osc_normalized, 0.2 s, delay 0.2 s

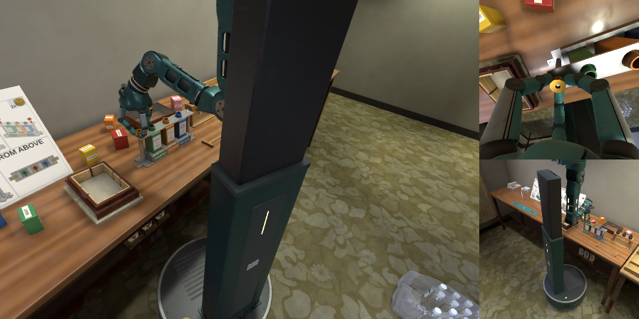R 317 171 139, 0 0 -100, -45 -90 0, 22, tips 0 -21 152, 16 9 152, -16 9 152. Base. Camera -463 367 634, 61 -51 -61, -57 -82 12

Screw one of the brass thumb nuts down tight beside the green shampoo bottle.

[0.001, -0.005, -0.006, -0.004, 0.003, 0.215, 0.66, 0.000, -0.024, 0.005, 0.021, 0.014, 0.006, -0.026, 0.013, 0.007, 0.000, 0.000, 0.000]
